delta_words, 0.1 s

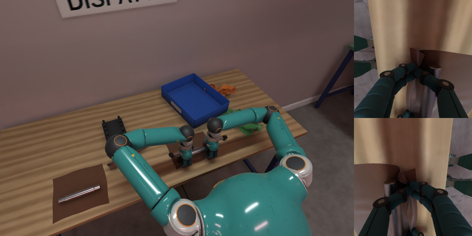R 178 958 648, 0 100 0, 39 0 -92, 0, tips 0 -9 145, 12 2 145, -12 3 147. L 46 959 599, 0 100 -1, -40 0 92, 0, tips 0 10 145, 12 -2 147, -12 -2 146. Base. Camera 977, 1 72 69, 100 -1 0

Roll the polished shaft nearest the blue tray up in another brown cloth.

R up 7 away 2 tipaway 0 open 1t500507497i500496498m500494497 L left 1 up 7 away 1 open 1t500493497i500507497m500504499 B500500500
